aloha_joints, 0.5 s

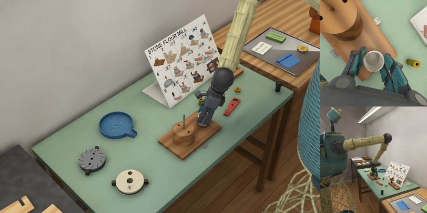R joints 104 25 35 120 49 39 89, 605 -77 63, 26 13 -96, 44 -90 0, 48. Torso joints 832. Base. Camera 14 1030 1299, 44 -58 -69, -82 -58 -3
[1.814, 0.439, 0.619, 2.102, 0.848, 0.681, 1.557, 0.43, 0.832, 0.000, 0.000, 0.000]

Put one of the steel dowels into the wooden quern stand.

[1.814, 0.438, 0.619, 2.101, 0.848, 0.681, 1.557, 0.61, 0.832, 0.000, 0.000, 0.000]
